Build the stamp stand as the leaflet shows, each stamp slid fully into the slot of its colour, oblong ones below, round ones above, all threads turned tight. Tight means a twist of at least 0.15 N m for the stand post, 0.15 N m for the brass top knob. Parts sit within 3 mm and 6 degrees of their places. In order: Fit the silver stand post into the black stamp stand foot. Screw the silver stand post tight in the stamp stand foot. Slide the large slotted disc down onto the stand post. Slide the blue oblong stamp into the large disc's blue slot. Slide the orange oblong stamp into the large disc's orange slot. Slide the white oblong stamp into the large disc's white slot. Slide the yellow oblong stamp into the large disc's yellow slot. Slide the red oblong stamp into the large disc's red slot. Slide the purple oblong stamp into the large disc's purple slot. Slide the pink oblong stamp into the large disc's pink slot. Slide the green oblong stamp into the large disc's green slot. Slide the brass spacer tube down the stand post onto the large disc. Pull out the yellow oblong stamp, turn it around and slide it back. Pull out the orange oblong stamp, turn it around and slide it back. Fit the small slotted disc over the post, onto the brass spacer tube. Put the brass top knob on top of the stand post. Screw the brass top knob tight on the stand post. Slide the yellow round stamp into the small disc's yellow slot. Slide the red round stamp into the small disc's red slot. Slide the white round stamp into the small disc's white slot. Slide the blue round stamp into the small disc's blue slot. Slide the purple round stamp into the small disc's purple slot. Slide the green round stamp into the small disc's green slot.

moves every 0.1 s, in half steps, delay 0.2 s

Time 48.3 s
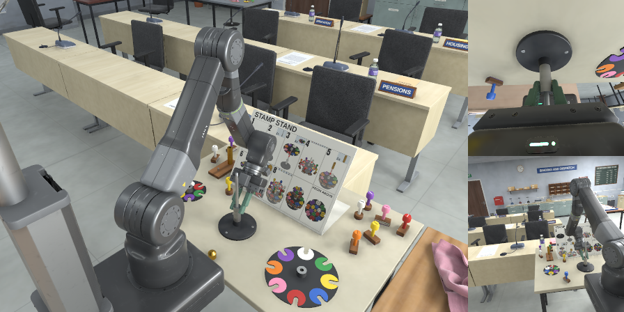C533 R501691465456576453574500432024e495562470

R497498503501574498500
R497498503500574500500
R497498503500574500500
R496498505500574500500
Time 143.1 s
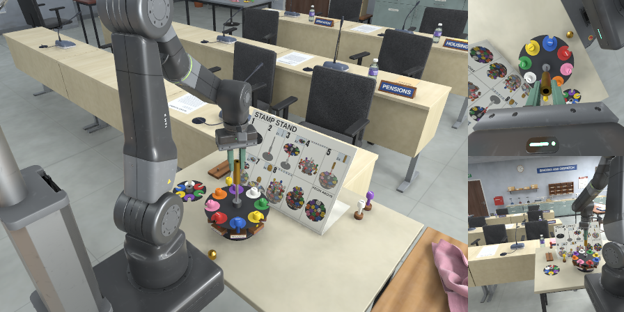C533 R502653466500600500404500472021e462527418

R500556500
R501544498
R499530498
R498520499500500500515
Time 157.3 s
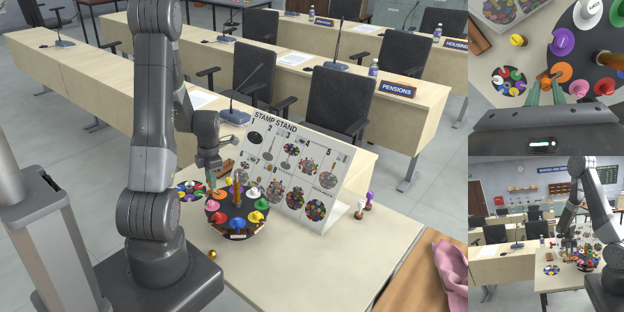C533 R479680486500600500524500403024e459538452

R498498501501608498500
R498496501501608498500
R496496501502608501500
R496496501502602501500
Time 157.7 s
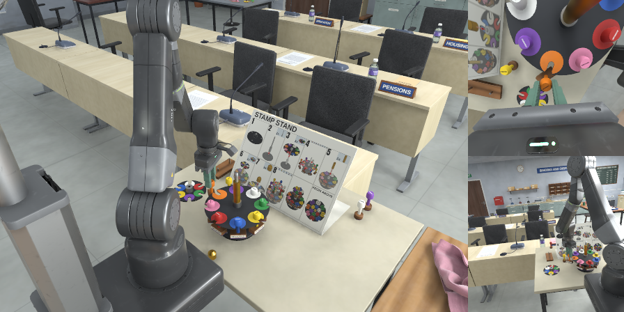C533 R479680487500600500448500415024e459538452

R498498499500590500500
R498498499500566500500
R500500500500542500500
R500498500500520500500
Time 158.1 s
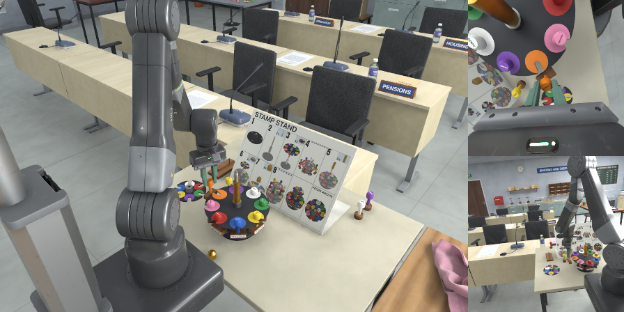C533 R478680487500600500407500463024e459538451

hold
hold
R499500498500500500500
hold
hold
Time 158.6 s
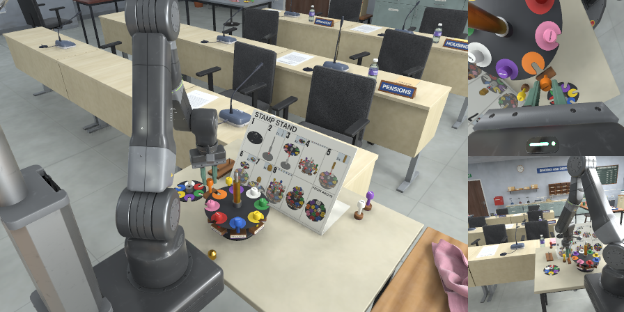C533 R478680487500600500404500472024e458538451

hold
hold
R503498497
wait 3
R508504492
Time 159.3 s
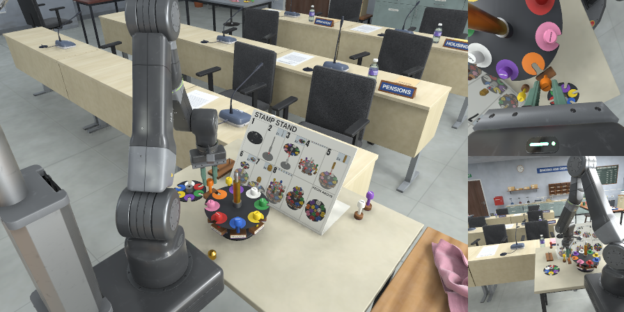C533 R478680487500600500404500472024e459538451

R519510485500502500500
R525512478
R525510476
R525508476
R525508478
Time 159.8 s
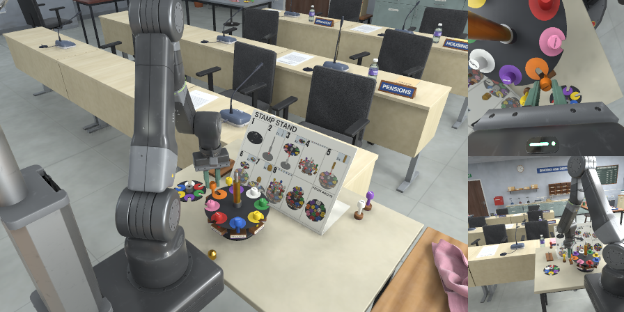C533 R482682484500600500404500473024e462539452

R517510484
R507512490500500500514
R501508496
hold
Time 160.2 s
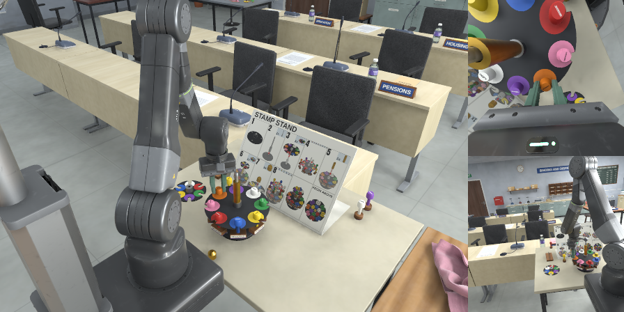C533 R487684480500600500404500473024e465540454

R501500498
hold
hold
hold
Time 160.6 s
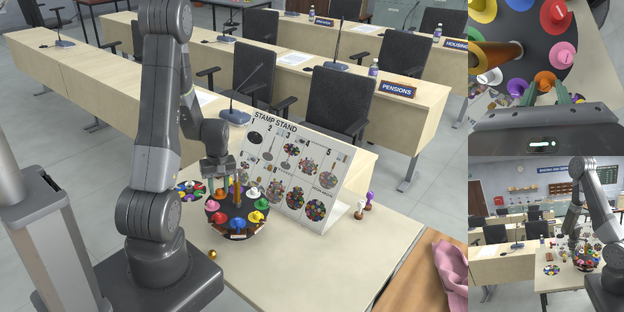C533 R487685480500600500404500473038e465540454

hold
R498482499
R496466501500498500518
R487468511500492500500
R477482523500482500500
R464502538500460500500
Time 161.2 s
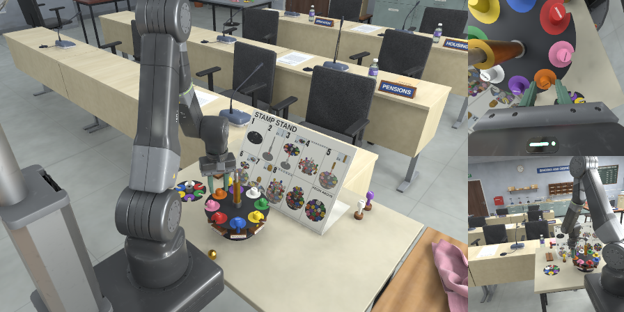C533 R486681481500600500404500471038e463537450

R452520551500438500500
R439534562500416500500
R433542568502400501500
R430546572502394501500
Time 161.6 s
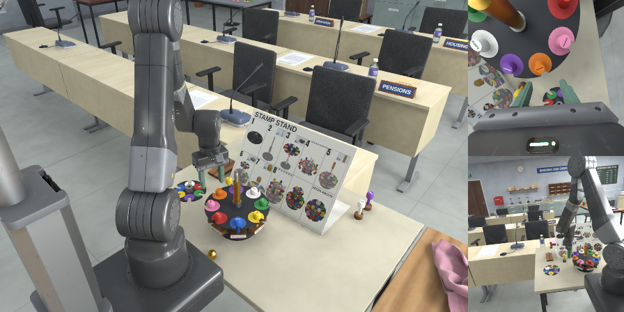C533 R476683492500600499426500433056e457541457

R430548570500396500500
R436546563500410500500
R447542554501428502500
R465536536501456502500
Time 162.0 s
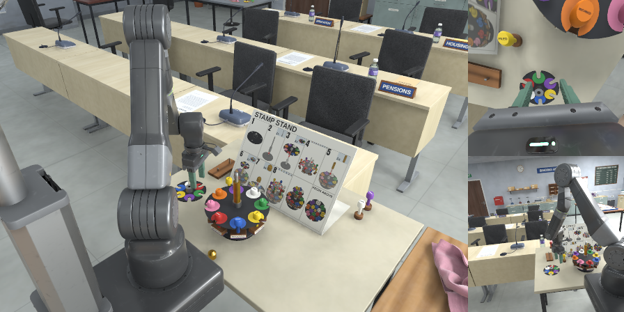C533 R463692505501600499483500401056e447551470

R480530519502480501500
R490516507
hold
hold
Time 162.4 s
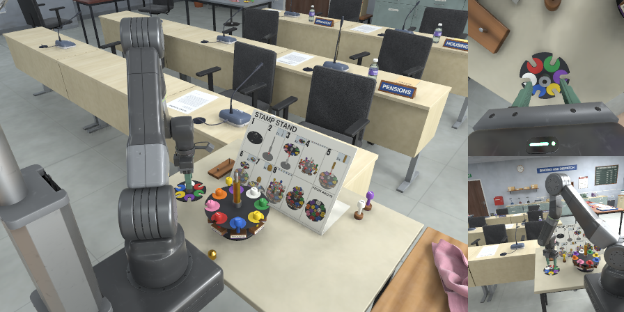C533 R456700512500600500511500401056e444557476

hold
R502514499
R502528499
R501534498
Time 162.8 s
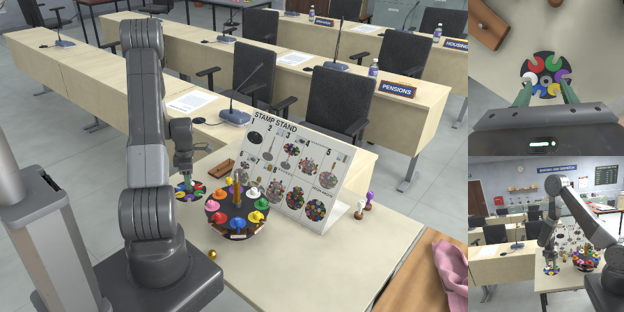C533 R455700513500600500511500401056e444558477

R501530496500500500460
R501518496500500500460
R501506498500500500460
hold
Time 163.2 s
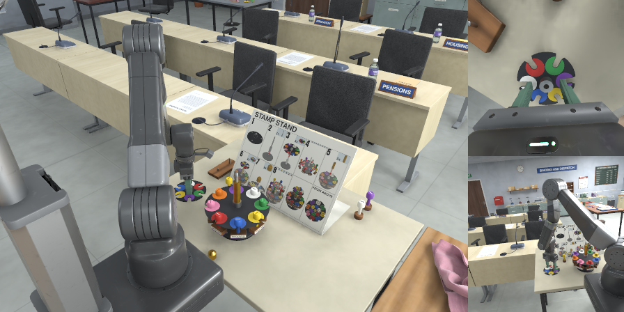C533 R456707512500600500511500401056e443562481

R501498498500500500460
R501498496500500500472
R501496498
R501484498
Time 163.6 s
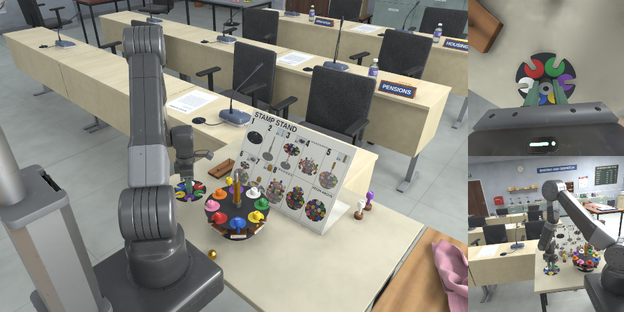C533 R456708513500600500511500401027e443562481

R501464496500504500500
R507434490500516500500
R513408485500530500500
R526390474500550500500
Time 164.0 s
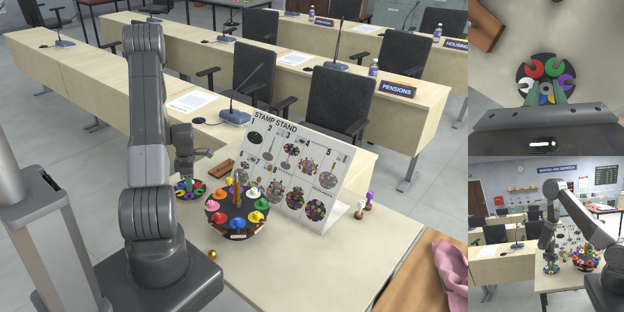C533 R456703512500600500508500400027e444557476

R536386460500568500500
R550392450500578500500
R557400439500580500500
R565408433500580500500
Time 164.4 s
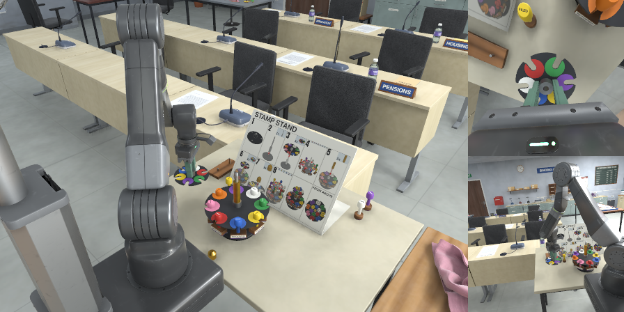C533 R462680506500600500468500405027e450541456

R570412430500580500500
R572416429498580499500
R573420425498580499500
R573422425498580499500
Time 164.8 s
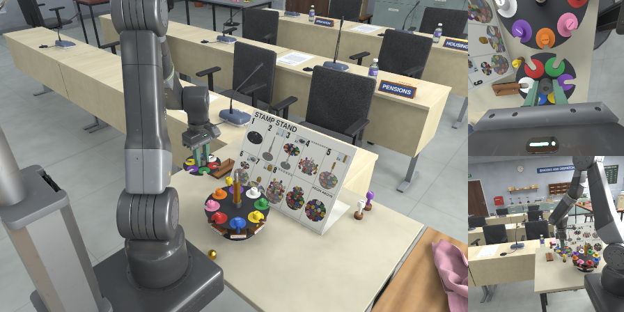C533 R476661492500600501421500439027e456530433

R574426423498578499500
R573442427498570499500
R567464434499558498500
R554500449499542498500
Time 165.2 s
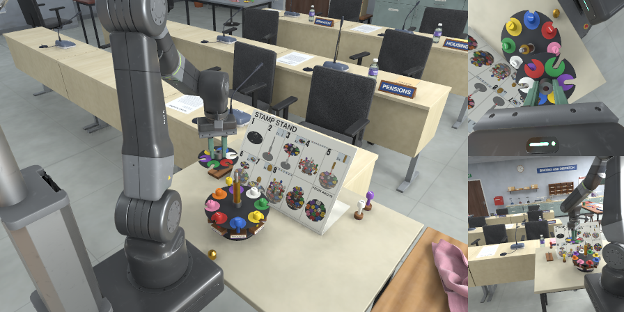C533 R491645476499600500400499492027e458526413

R540528461498526499500
R522540479498512499500
R511538491501504498500
R503522497
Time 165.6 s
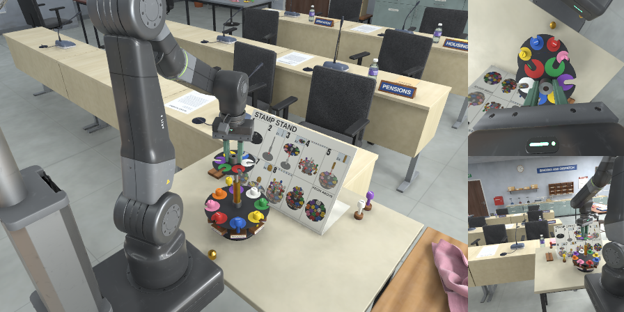C533 R501646466499600500402499519027e459526413

hold
hold
hold
hold
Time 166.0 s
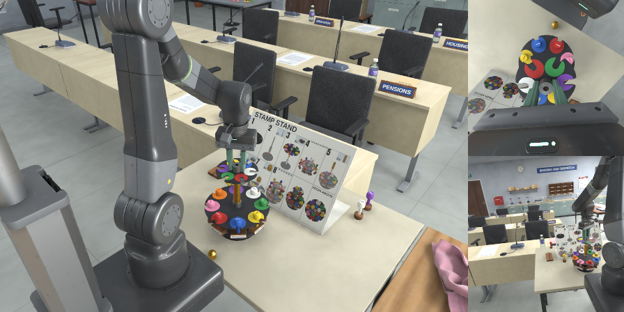C533 R502650466500600500402500520027e460526415

hold
R499500502
hold
hold
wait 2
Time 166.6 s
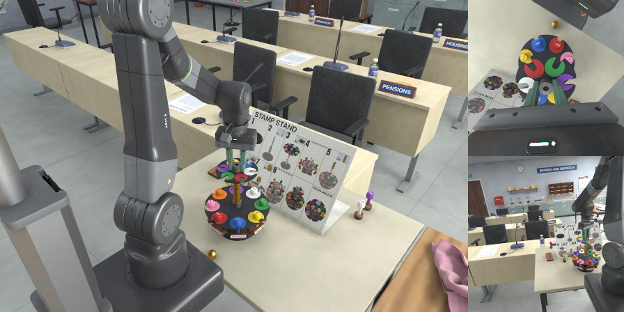C533 R502650466500600500402500520027e460526415

R499502498
R499506498
R499508498
R500510500
R500510500
R500508500
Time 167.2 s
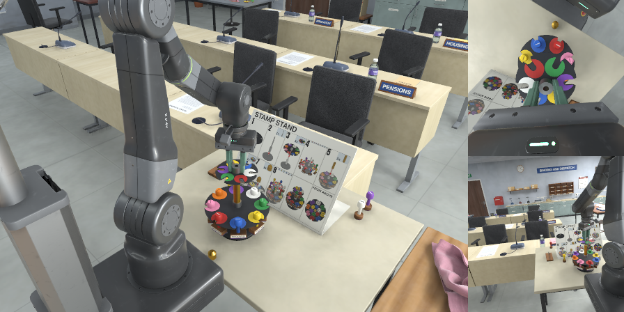C533 R502652466500600500402500520027e461526416

R499508498
R499510498
R501510498
R500506500
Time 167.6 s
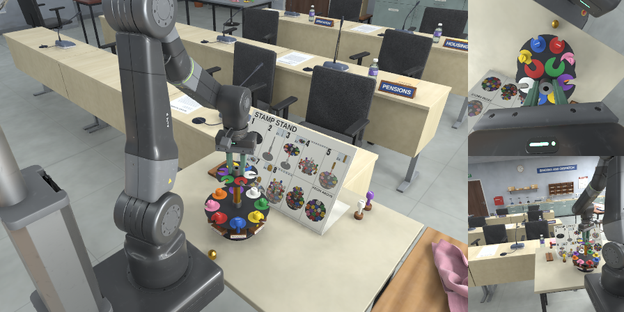C533 R502654466500600500402500520027e462527418

R500502500
hold
hold
R499510498500502500500
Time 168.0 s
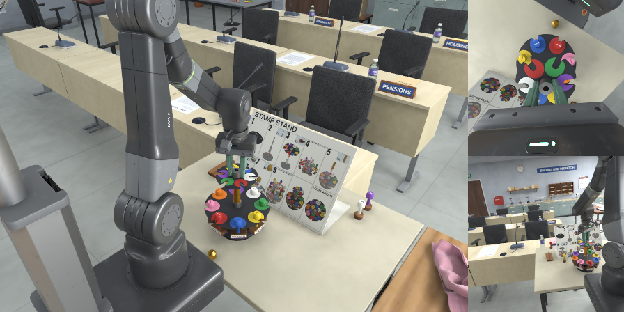C533 R502655466500600500402500520027e462527419

R499522498
R500524500
R500518500500500500516
hold
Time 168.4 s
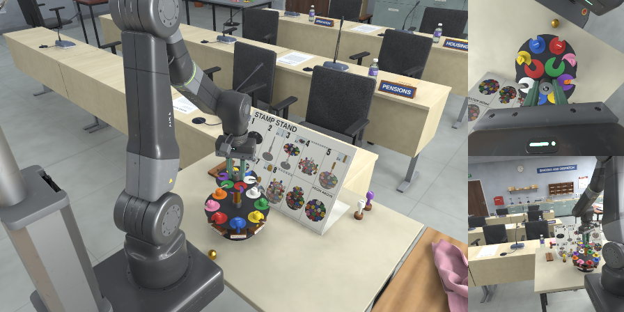C533 R502659466500600500402500521027e464528422

R501502498
hold
hold
hold
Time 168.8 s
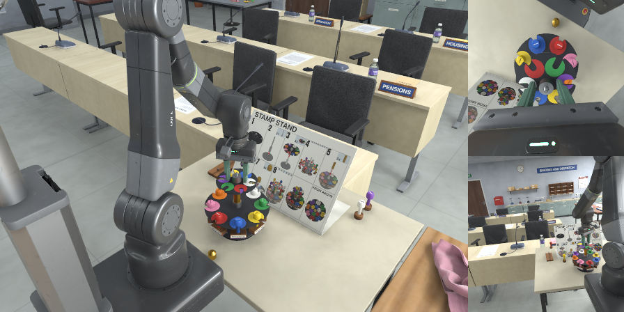C533 R502660466500600500402500521043e464528424

R498482499
R499464498
R497448495
R493442488502498501510
R481462465506492500500
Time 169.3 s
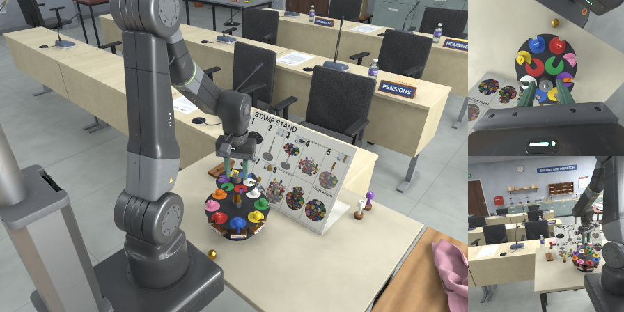C533 R502655465500600500402500521043e462527417

R467492441511484499500
R452518418517476499500
R444532403523470498500
R443538401525468499500
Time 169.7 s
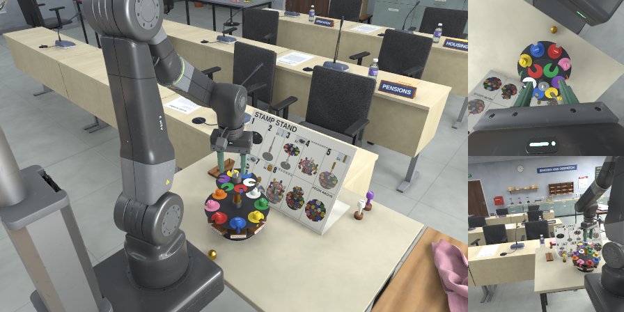C533 R497650457501600506401500513053e454525401

R448536413521472500500
R462526437512482501500
R476516460506490502500
R491508481
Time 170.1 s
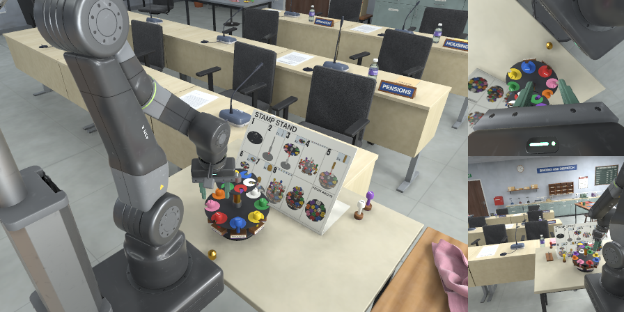C533 R485657437499597523400500492053e445526385

R497504495
hold
R499500502500500500500
hold
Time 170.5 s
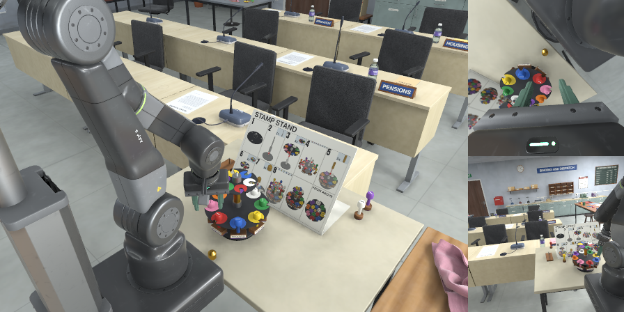C533 R483659434497597524401500489053e444526384

R502506501e500506500
R502518501e500518500
R502530501e499532498
R500542500e501540502
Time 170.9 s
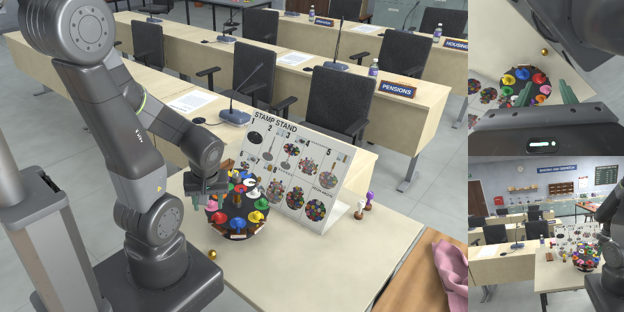C533 R483660434497597524401500489053e444528384

R500552500e509540513
R499554502e512540518
R500548500e506540510
R500540500e497542497
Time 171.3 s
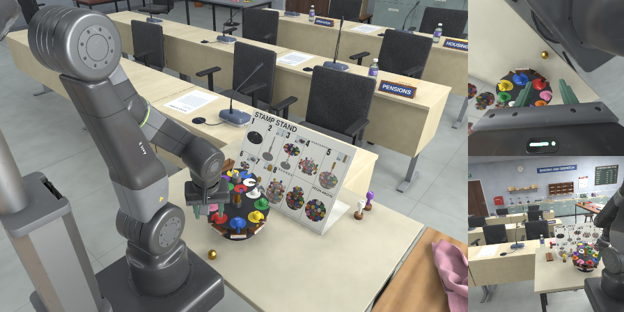C533 R483669434497597524401500489053e445536387

R500538500e495542495
R502540501e499542498
R502542501e500542500
R500542500e500542500
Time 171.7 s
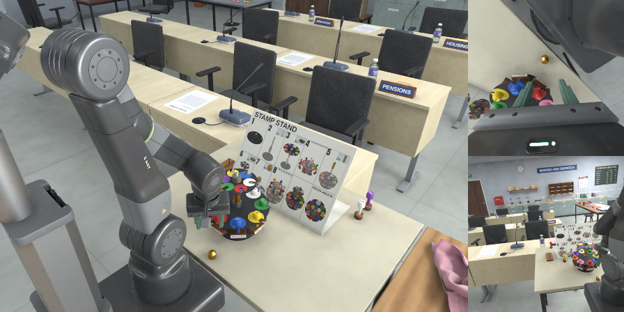C533 R483679434497597524401500489053e445545387

R499540502e501542498
R499542502e500542500
R500542500e499544498
R500542500e497544497
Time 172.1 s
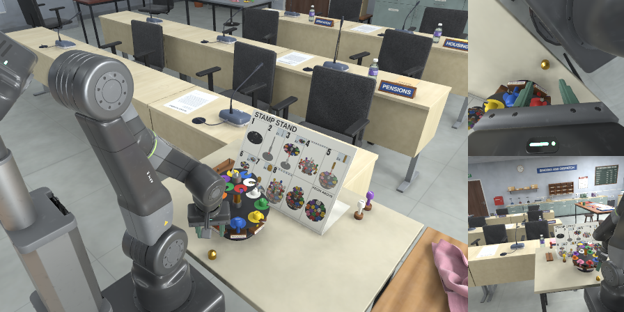C533 R483687434497597524401500489053e445554387

R502540501e497544495
R502536501e491546487
R500524500e487540480
R500512500e492522485
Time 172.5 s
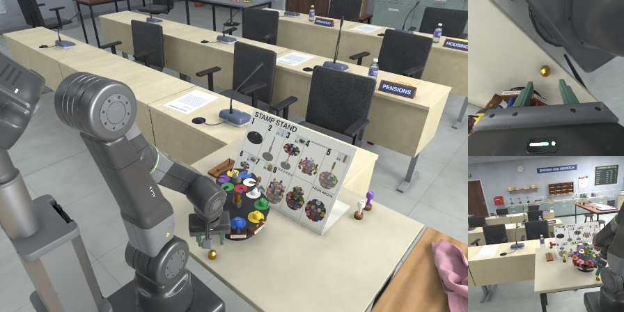C533 R483696434497597524401500489053e444564386

Re501504498
hold
hold
hold
